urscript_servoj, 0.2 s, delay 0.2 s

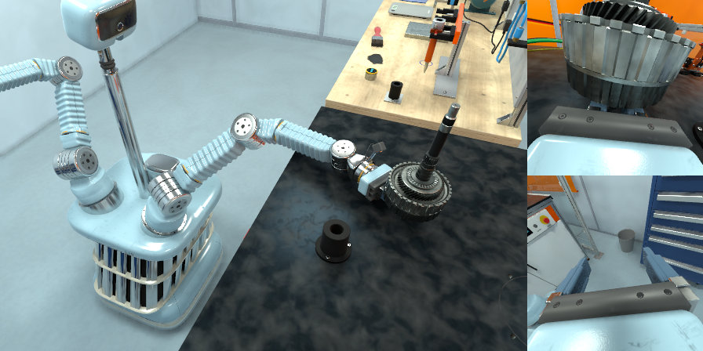R joints -13 -44 -14 122 17 49 127, 331 -264 923, 77 51 -38, 56 -83 2, 94. L joints -28 -42 -83 66 26 16 103, 43 930 911, 50 87 -2, 87 -50 0, 25. Torso joints 245. Camera 785 865 1603, -68 -30 -67, -39 92 -1
servoj([-0.2217, -0.7658, -0.2438, 2.1344, 0.3031, 0.8498, 2.2188]) # right
rq_move(0) # right
servoj([-0.4913, -0.7269, -1.4568, 1.1484, 0.4505, 0.2727, 1.8045]) # left
rq_move(188) # left
set_torso([0.245])

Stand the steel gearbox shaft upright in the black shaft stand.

servoj([-0.2233, -0.7678, -0.2485, 2.1391, 0.3032, 0.8472, 2.2149]) # right
servoj([-0.5128, -0.7514, -1.3953, 1.1056, 0.4541, 0.2602, 1.7654]) # left
rq_move(255) # left
set_torso([0.246])
